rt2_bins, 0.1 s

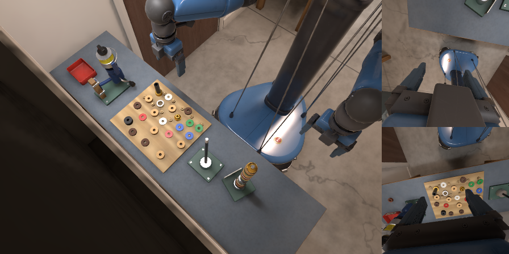R 452 -277 222, 0 0 -100, 0 100 0, 94. L 339 243 201, 0 0 -100, 0 -100 0, 94. Base. Camera 758 161 892, -25 -30 -92, -70 72 -5

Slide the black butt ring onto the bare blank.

0 128 128 128 128 128 128 0 128 128 128 128 128 128 0 128 127 128
